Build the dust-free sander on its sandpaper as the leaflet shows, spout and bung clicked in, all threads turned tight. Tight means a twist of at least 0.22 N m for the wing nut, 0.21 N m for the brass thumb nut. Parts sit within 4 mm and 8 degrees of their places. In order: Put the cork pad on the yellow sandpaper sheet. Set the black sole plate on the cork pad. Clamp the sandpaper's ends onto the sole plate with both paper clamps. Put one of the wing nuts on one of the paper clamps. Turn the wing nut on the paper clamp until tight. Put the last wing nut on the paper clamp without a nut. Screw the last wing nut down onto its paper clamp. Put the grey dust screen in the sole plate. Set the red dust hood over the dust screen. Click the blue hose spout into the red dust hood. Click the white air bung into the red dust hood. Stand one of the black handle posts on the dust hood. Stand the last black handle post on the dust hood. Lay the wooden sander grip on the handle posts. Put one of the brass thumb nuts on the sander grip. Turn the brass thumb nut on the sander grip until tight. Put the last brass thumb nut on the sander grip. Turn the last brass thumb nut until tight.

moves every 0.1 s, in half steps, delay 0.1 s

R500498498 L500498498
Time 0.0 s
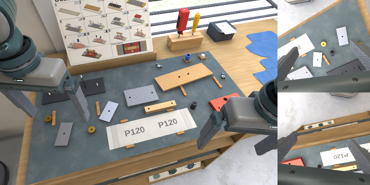C553 R549606282500600500400500510128e627551251 L444597299500600500400500510128e368544263

R500494498 L500494498
R500482498e498486502 L500482498e502486504
R500464498e500468502 L502464496e502466504
R500446498e500450502 L502446496e502450504
R500436496e498442502 L500434496e504442502
R502432496e498442500 L500432498e504442502
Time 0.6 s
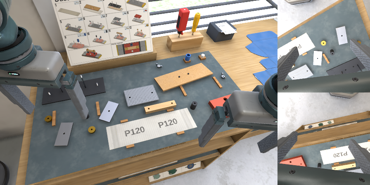C553 R549600282500600500400500510128e627546251 L444592299500600500400500510128e368539263

R500438498e498446502 L500438498e504446502
R500444498e498450502 L500444498e504448504
R500448498e498452502 L500448498e502450504
R500448498e500452502 L500448498e502450504
R500450498e500452502 L502450496e502450504
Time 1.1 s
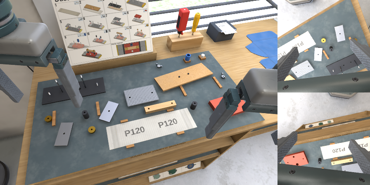C553 R549588282500600500400500510128e627534251 L444579299500600500400500510128e368527263

R500460498e500458502 L502460496e502456504
hold
L500490498
hold
R502496498
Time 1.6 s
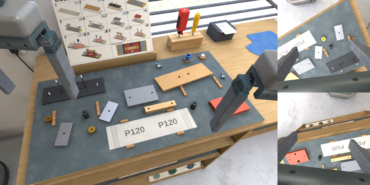C553 R549581282500600500400500510128e627526251 L444572299500600500400500510128e368519263

hold
hold
R500498496
B502498502
B509492509
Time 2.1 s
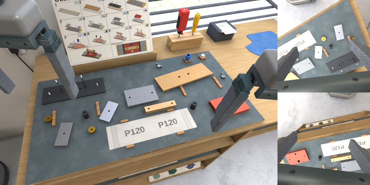C553 R549581282500600500400500510128e627526251 L444572299500600500400500510128e368519263

B518484519
B527476529
B535469536
B542464543
B546461547
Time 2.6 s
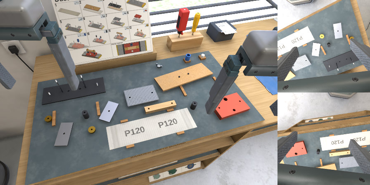C553 R549581296500600500400500501128e630527272 L443572305500600500400500501128e372519263

B548459550
B548460550
B546462548
B542464543
B536469538
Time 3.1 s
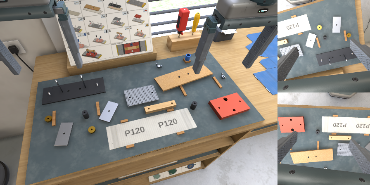C553 R548581329500600500401500483128e630526320 L441572318500600500401500483128e378519263

B528475530
B519483521
B510491511
hold
hold
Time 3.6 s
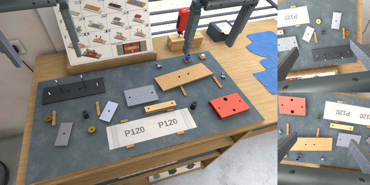C553 R544581346500600499404500473128e627526345 L439572325500600500404500473128e381519263

hold
hold
hold
hold
hold
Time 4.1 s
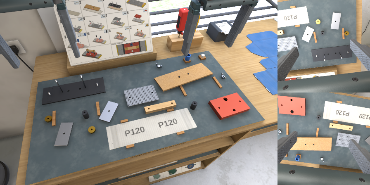C553 R543581346500600500404500473128e627526345 L439572324500600500404500473128e381519263

hold
hold
hold
hold
E499502
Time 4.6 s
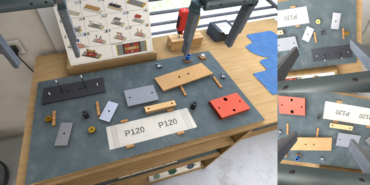C553 R543581346500600500404500473128e627526345 L439572324500600500404500473128e382519263

E491511
E482521
E481523
hold
hold
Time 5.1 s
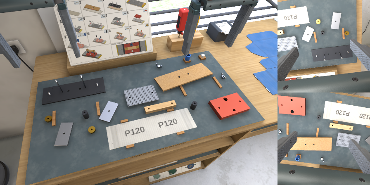C553 R543581346500600500404500473128e627526345 L439572324500600500404500473128e382519263

hold
hold
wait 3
R503506505500506500500 L499504502500506500500
R503516513500516500497 L495514509500514500500
R504534530501532498500 L488530522500528500500
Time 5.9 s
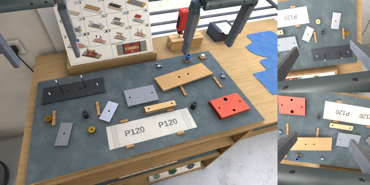C553 R543581346500600500403500474128e627526345 L439572324500600500403500474128e382519263

R506554547501548496496 L482546534500542500495
R506576568501568496500 L473564551500560500500
R508596583500586494496 L466582563502574501496
R511610596500600494500e483550516 L459598574502588501500e506560537
R510620605498608493496e477554516 L454610583502598501496e508566540
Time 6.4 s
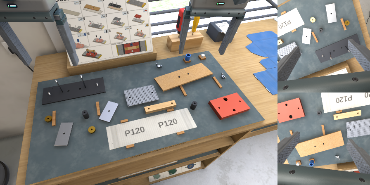C553 R544593357503600499401503513117e626533347 L434583333500600499400501508119e381527268

R510620605500608494500 L451616586502604501500e514568546
R510614598499604496500 L451618588502606501497e518568547
R507598585499590496500 L454610585504602501500e522564548
R508580569499574498497 L458600578504594501500e525554544
R505554549501552498500 L464584563504578501500
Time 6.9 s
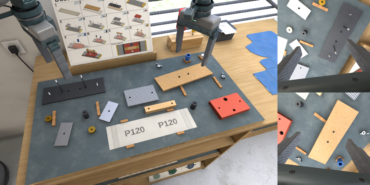C553 R546618379505600493438509578113e621544350 L424608351501600499433502574112e384541276

R502536530502534501500 L472568550504562501500
R502516515502518501500 L480546536504544501500
L487528523504530501497
L495514511502516501497
hold
